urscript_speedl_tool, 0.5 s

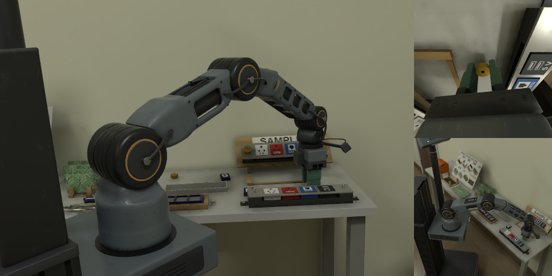R 281 427 1145, 1 100 0, 16 0 -99, 26. Base. Camera 458, -2 24 97, 100 6 0

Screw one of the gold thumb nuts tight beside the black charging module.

speedl(in_tool([0.063, 0.106, -0.105, 0.13, 0.27, -0.24]), a=5)
rq_move(251)
set_base([0.000, 0.000, 0.000])
